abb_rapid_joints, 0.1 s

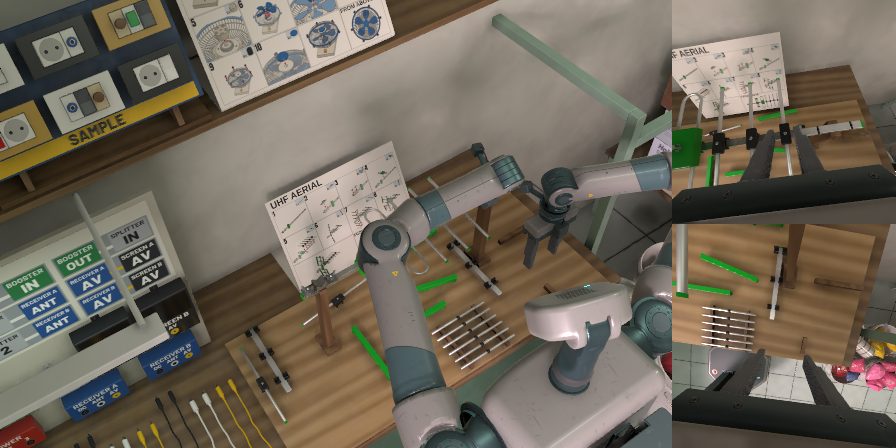R joints 112 70 -112 133 -87 84 61, 433 -358 229, 1 0 -100, 1 -100 0, 70. L joints 101 -15 -91 77 70 -89 92, 628 -246 319, 51 0 -86, -1 -100 0, 34. Torso joints 756. Base. Camera -242 569 1666, 57 -30 -77, -53 -85 -6
T_ROB_R: MoveAbsJ [111.8,70.3,-112.4,133.0,-86.6,83.5,60.8], vmax, fine, tool0;
T_ROB_R: g_MoveTo 69.9;
T_ROB_L: MoveAbsJ [101.0,-15.2,-91.4,76.5,70.4,-88.9,91.9], vmax, fine, tool0;
T_ROB_L: g_MoveTo 34.0;
Set_torso [756.3];
Set_base [0.0,0.0,0.0];

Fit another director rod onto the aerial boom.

T_ROB_R: MoveAbsJ [111.7,70.2,-112.4,133.0,-86.6,83.5,60.9], vmax, fine, tool0;
T_ROB_L: MoveAbsJ [102.6,-11.2,-88.7,81.8,72.9,-91.1,92.2], vmax, fine, tool0;
